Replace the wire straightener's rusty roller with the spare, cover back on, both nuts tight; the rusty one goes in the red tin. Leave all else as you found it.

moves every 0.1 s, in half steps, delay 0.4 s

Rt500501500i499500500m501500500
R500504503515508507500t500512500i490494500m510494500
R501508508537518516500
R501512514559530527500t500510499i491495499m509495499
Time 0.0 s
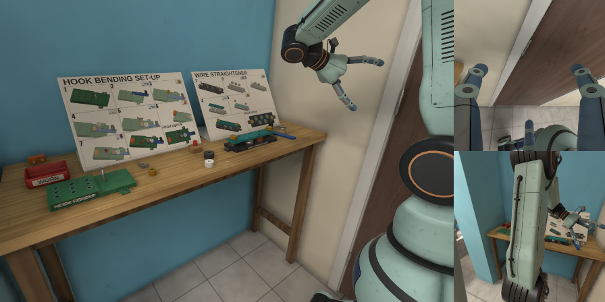C524 R600529442588543522526496404142t500418647i571541647m429541647e582459363

R500516518577540537500t500507499i491495499m509495499
R500518521585548542500t500506500i490495500m510495500
R500518521587554543500t500505500i490494500m510494500
R500518521583556542500t500506500i489494500m511494500
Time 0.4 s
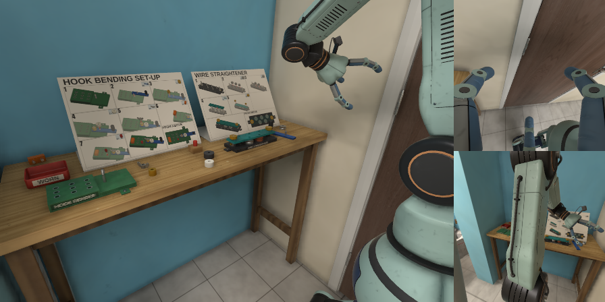C524 R600531444585547522513523403123t500430647i560535647m440535647e582459363

R500518521580558542500t500507500i490494500m510494500
R500518521579560544500t500508500i490494500m510494500
R502518520577562542500t500509500i490494500m510494500
R502518520574564543500t500509500i490494500m510494500
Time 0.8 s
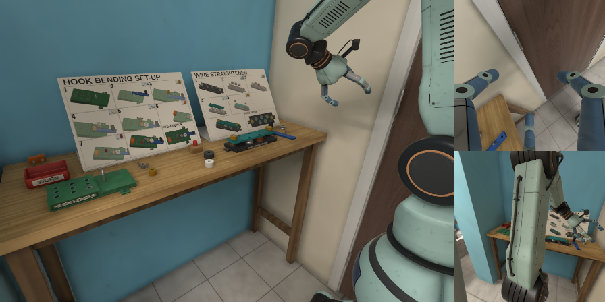C524 R600535448579557524471569433102t500437647i550529647m450529647e582459363

R502518523574568545500t500509500i490494500m510494500
R502518523570570547500t500511500i491495500m509495500
R502518520566570546500t500512500i495497500m504497500
R502518520563574546500t500512500i497498500m503498500
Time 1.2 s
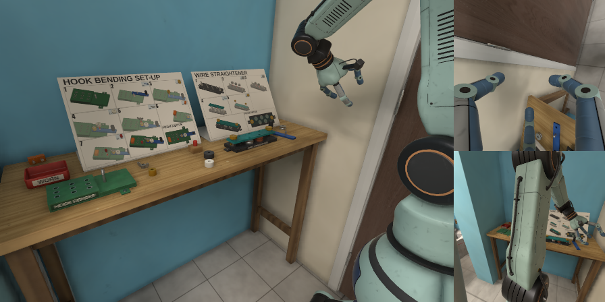C524 R599540453570567526429569512073t500449646i536521647m464521647e582459364

R502518520560576546500t500501500i498499500m502499500
R500518521560578546500t500511497i483490494m517490494
R500518521557578547500t500505500i499500500m501500500
R502518520553580548500t500513497i488493495m512493495
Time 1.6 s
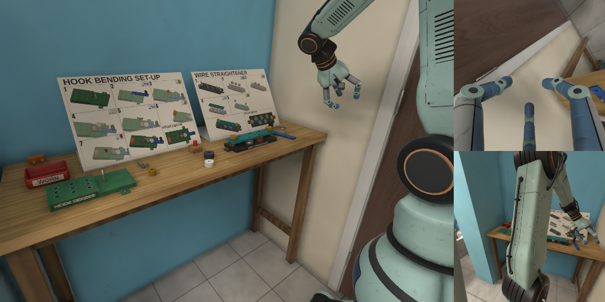C524 R599544458559576527439521576051t500463647i528516647m472516647e583459366

R503518521551582549500t500499501i508505502m493504502
R503520521548586549500i507504502m493504502
R502520520545586549500t500495502
R502518520542586549500
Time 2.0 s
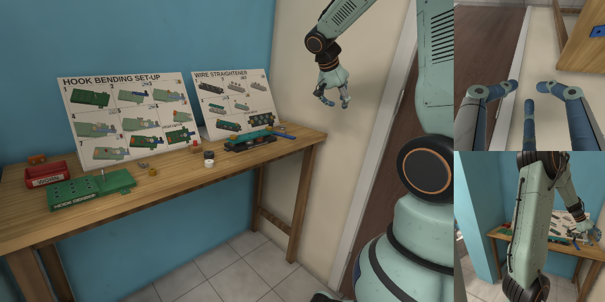C524 R599548462548583529495470595033t500472645i520512645m480512645e583459367

R502518520538586551500
R502520523535590551500
R503520521532592551500
R502518520528590550500
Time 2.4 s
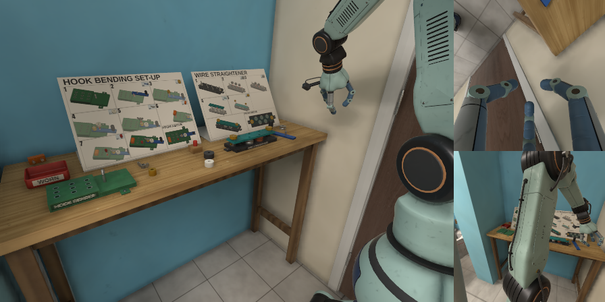C524 R599553467538588530557453567044t500469646i526515646m474515646e584460370

R502518520525592551500
R503520521522594551500
R503520521520592551500
R503520521515592550500
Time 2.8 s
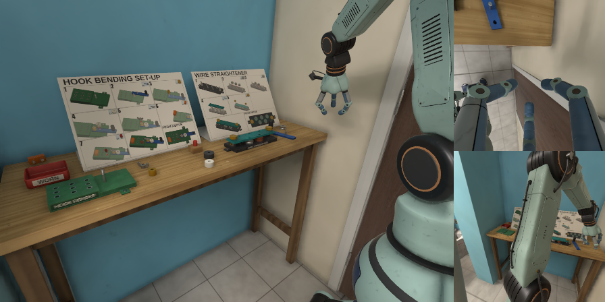C524 R599557472523592531597479491046t500469647i526515646m473515646e585461374

R503520521511592552500
R503518518509584548500
R501514514506568536500
R501510508503544524500
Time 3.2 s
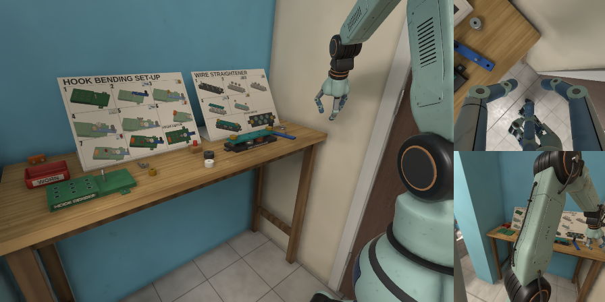C524 R599562476510594532567518428046t500469647i527515646m473515646e587463380

R499504504501520511500
R500502500499506504500
R500500500
R500500500500500500500
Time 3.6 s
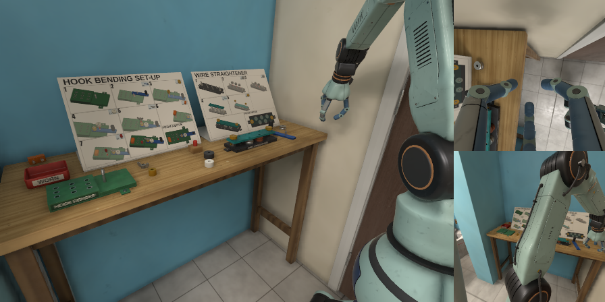C524 R599565480501594534515533407046t500469647i527515646m473515646e588464383

R500500500
hold
hold
B501501500
B507504500
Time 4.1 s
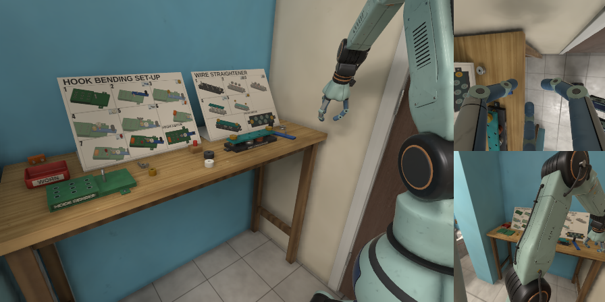C524 R599565480500594533511533406046t500469647i527515646m473515646e588464384

B519509500
B531516500
B542522500
B549525501
B553528501
B553528500
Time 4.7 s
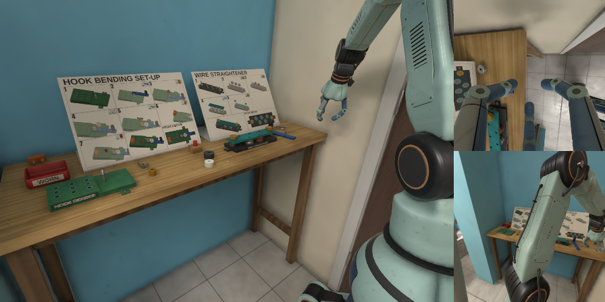C524 R596565481500594533511533406046t500469647i527515646m473515646e585464385

B550526500
B545523500
B536519500
B525513500
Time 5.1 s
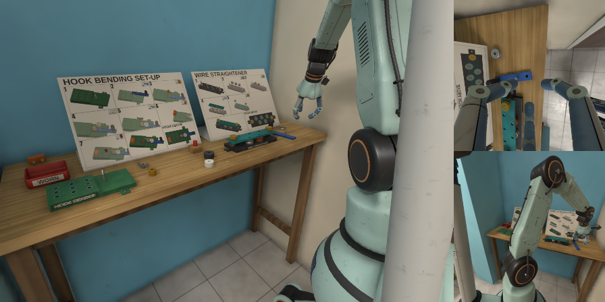C524 R572565486500594533512533406046t500469647i527515646m473515646e562464390

R505500497502500501500 B514507501
R506500500
hold
hold
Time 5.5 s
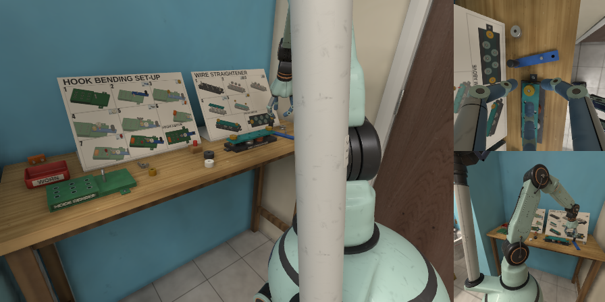C524 R548565492500594533512533406046t500469647i527515646m473515646e537464396

hold
hold
R500500500
hold
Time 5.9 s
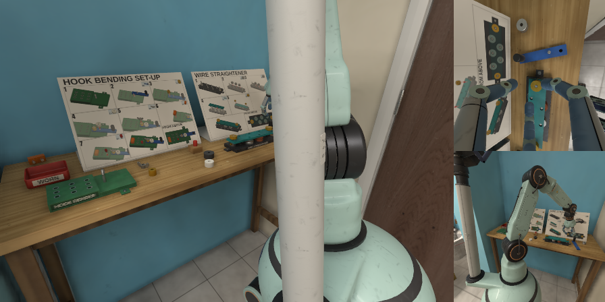C524 R546565492500594534512533407046t500469647i527515646m473515646e536464396

hold
R497506500493498499500t500501500i499500500m501500500
R497514500483494498500t500507498i492495497m508496497
R494520500476492498500t500501500i499499500m501500500
R493524502473490498500t500508498i490494497m510494497
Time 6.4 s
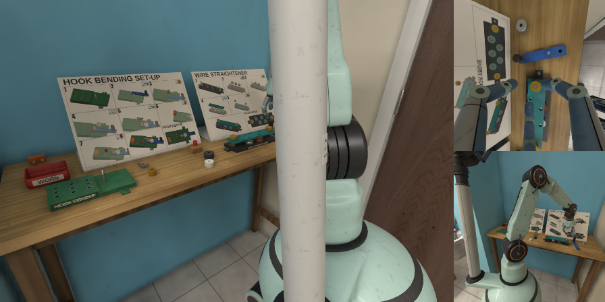C524 R546565492500594534512534407046t500469647i527515646m473515646e536464396

R494526500473490498500t500498501i503502502m498501502
R494528500474490499500
R494524500479492500500i505503502
R494520500484494500500
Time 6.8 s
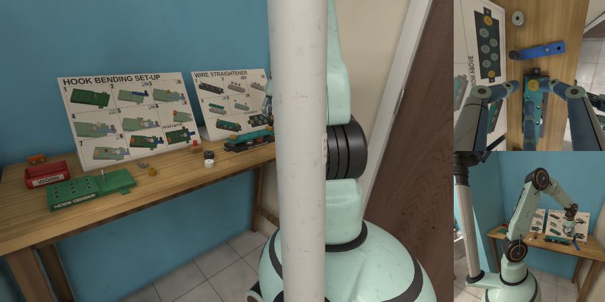C524 R545568492500598521517520404037t500473646i523513645m477514645e537468404

R497522500490496499500
R498526499
R500526500
R500522500
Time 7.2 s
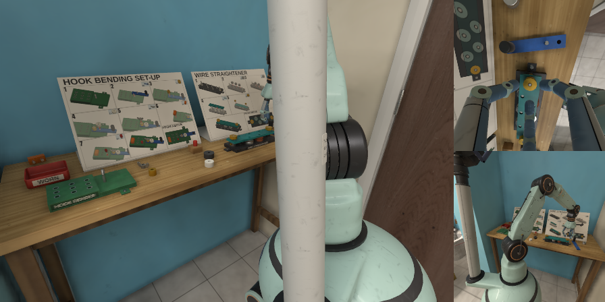C524 R544574492500600503523503403040t500471647i524514647m476514647e537474413

R500518500
R500514500
R500508500
hold
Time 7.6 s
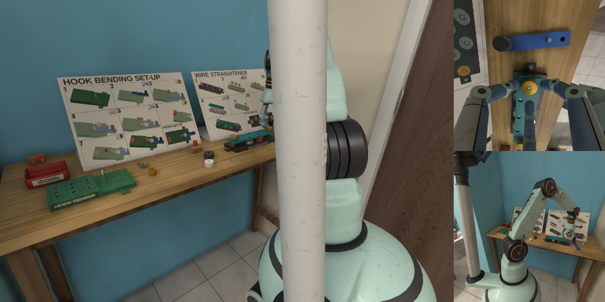C524 R544579491500600500525500403041t500471647i525514647m476514647e537476415

hold
hold
hold
R502500501t500505500i495497500m505497500
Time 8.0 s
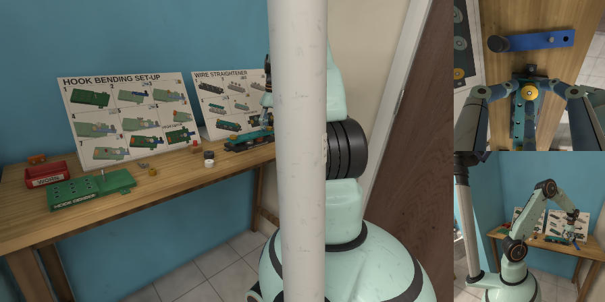C524 R544582491500600500525500403041t500471647i525514647m476514647e537476416

hold
R502500501t500505500i495497500m505497500
Rt500505500i495497500m505497500
Rt500505500i495497500m505497500
Rt500505500i495497499m501499499
R500500500500498500500t500501500i498499499m503498499
R500500500500496500500t500510495i486492492m515491492
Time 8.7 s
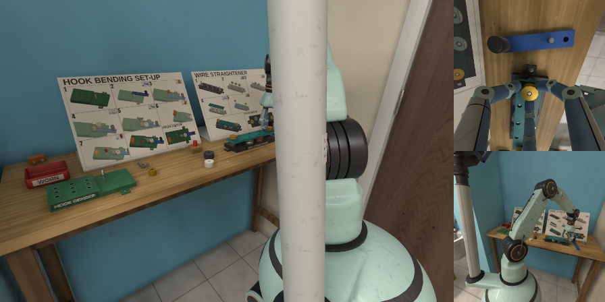C524 R544582492500600500525500403030t500477647i520511647m480512647e537476416

R500500500500484500500t500518490i476486484m526485484
R500500500500468500500m525486485
R500498500498454499500t500517491i478486486
R500498500498440499500i478485486m524486485
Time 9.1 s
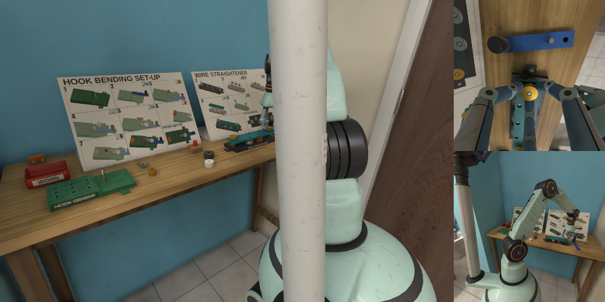C524 R544582492500600500525500403026t500480647i518511647m481511647e537476416

R500498500500428500500t500518491i477485486m525486485
R500498500500420500500i477485485m525485484
R500498500500408497500t500520489i475484483m527484482
R500498500500396497500t500522487i472482480m529483479
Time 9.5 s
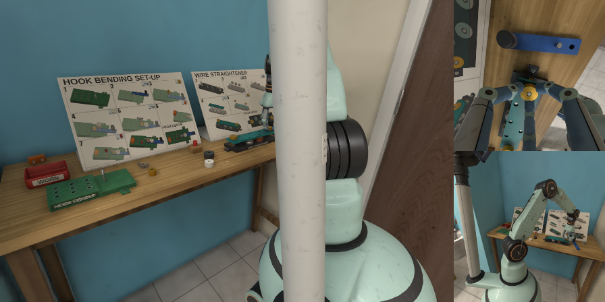C524 R544582491500600500546500411022t500481646i516510646m483510647e537477416

R500498500498390499500t500524486i471481478m531482477
R500498500498390499500
R500498500501390498500m531482478
R500498500501390498500
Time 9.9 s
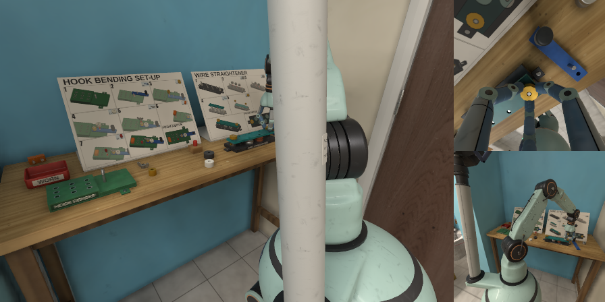C524 R544582492500600500593500463022t500481646i516510646m483510647e537477416

R500498500498392499500
R502498501498390499500
R502498501500390497500
R500496500500390497500
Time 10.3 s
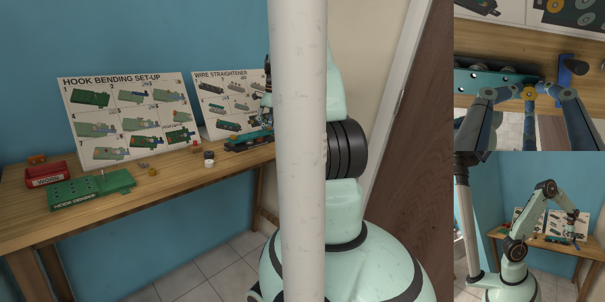C524 R544582492500600500590500544022t500481646i516510646m484510646e537476416

R500498500498390499500
R502498501498388499500
R502498501500390497500
R500498500501388498500
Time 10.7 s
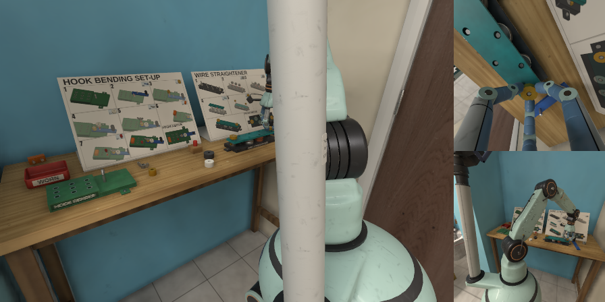C524 R544582492500600500538500593021t500481646i516510646m484510646e537476416

R500498500501388498500
R502498501500388497500
R502498501500390497500
R502498501498392499500i471481478m529481478
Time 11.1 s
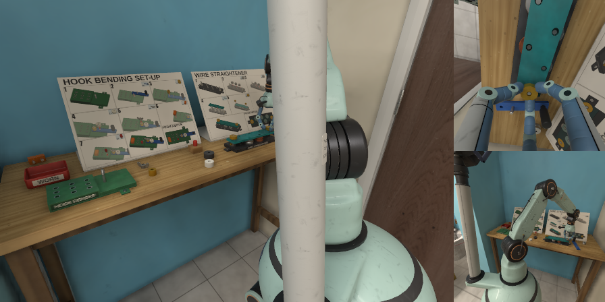C524 R544582492500600500448500585021t500481646i516510646m484510646e537476416

R502498501500390497500
R502498501500388497500
R502496501500390497500
R502498501500390497500
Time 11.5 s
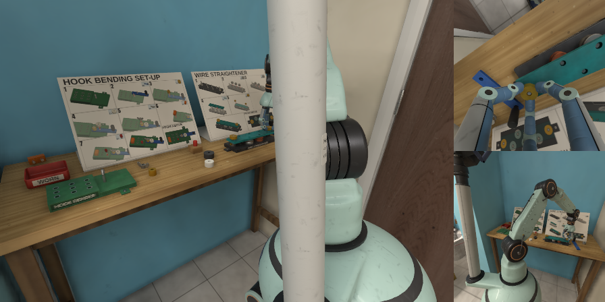C524 R544582491500600500402500518021t500481646i516510646m484510646e537477416

R502498501501388498500
R502498501500398500500
R502498501500436500500
R502498501500476500500
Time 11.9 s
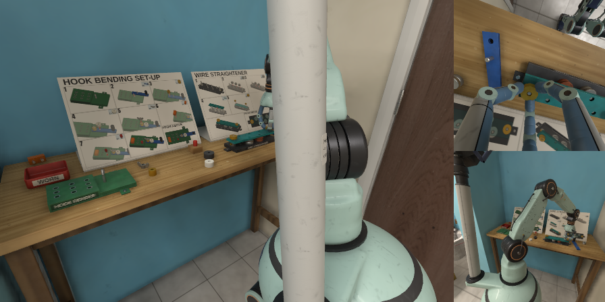C524 R544582491500600500414500448021t500481646i516510646m484510646e537477416

hold
hold
R500498503501502498500t500519491i478484486m523484485
R500498503501506498500t500507497i492494496m508494496
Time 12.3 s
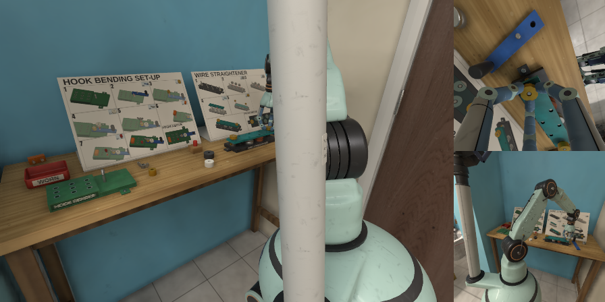C524 R544582491499600500469499405021t500481646i516510646m484510646e537477416

R502498501500522500500t500499500i501500500m499500500
R502500501502544501500t500497500i502502500m498501500
R502500501502576501500t500495500i503502500m496502500
R500500500502602501500t500494500i504503499m494501499
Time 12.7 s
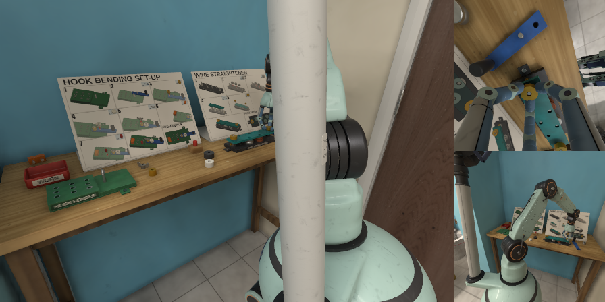C524 R544582491500600500469500405022t500481646i516510646m484510647e537476416

R500500500500614503500t500496500i504502500
R498500499500616503500m498500499
R500500500499616502500
R500500500499616502500
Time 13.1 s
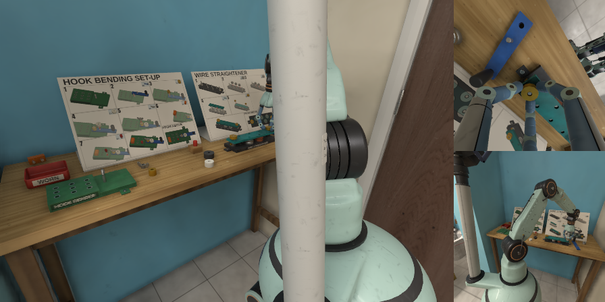C524 R544581492500600500432500427030t500477646i520512647m480513647e537476416

R500500500502614501500m500500501
R500500500502616501500
R500500500500614503500
R500500500500616503500
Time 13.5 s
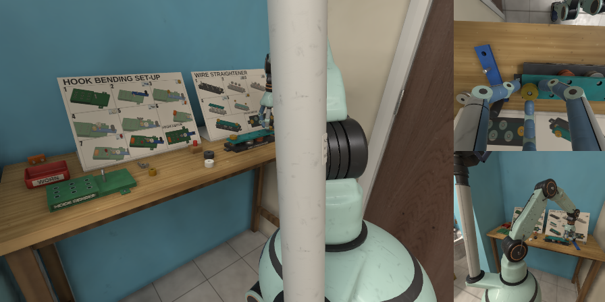C524 R544581492500600500400500495036t500474646i523513647m477513646e537476416

R500500500500618503500
R500500500502616501500
R500500500502614501500
R500500500500616503500
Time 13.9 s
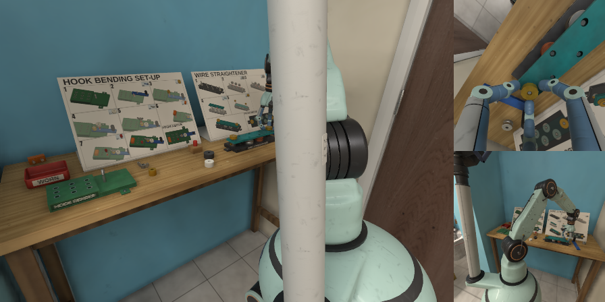C524 R544581492500600500431500573037t500474646i523513647m477513647e537476416

R500500500500616503500
R500500500502614501500
R500500500502618501500
R500500500500616503500
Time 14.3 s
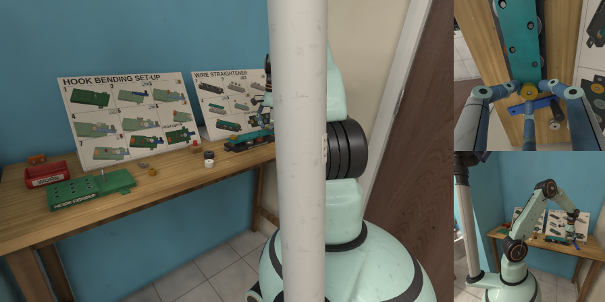C524 R544581492500600500524500597037t500474646i523513647m477513647e537476416

R500500500500616503500
R500500500502614501500
R500500500502616501500
R500500500500616503500
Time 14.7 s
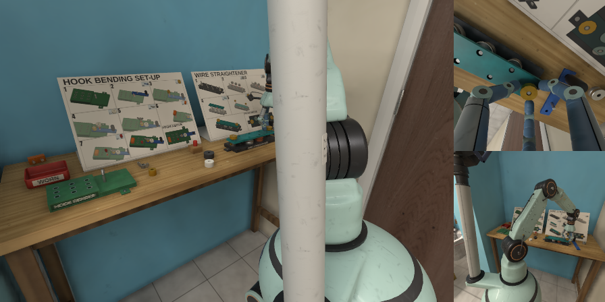C524 R544581492500600500584500554037t500474646i523513647m477513647e537476416

R500500500500616503500
R500500500500614500500
R500500500500616500500
R500500500502608501500
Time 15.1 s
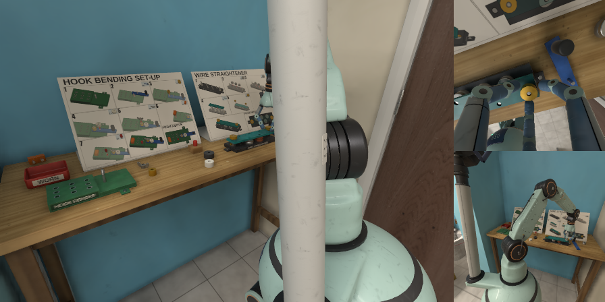C524 R544581492500600500591500459037t500474646i523513647m477513647e537476416

R500500500502564501500
R500500500500522500500
hold
R500500500500500500500
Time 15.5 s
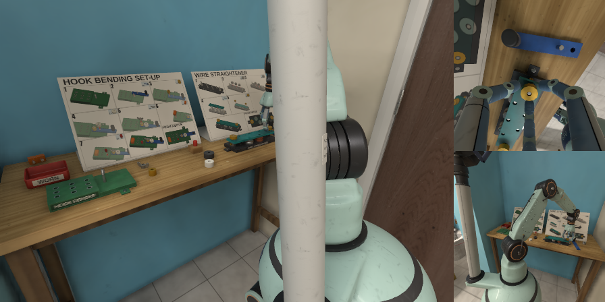C524 R544581492500600500528500404037t500474646i523513647m477513647e537476416

Rt500504501i496497500m505497500
hold
R500500500500498500500t500504500i496497500m505497499
Rt500506500i495498500m505497500
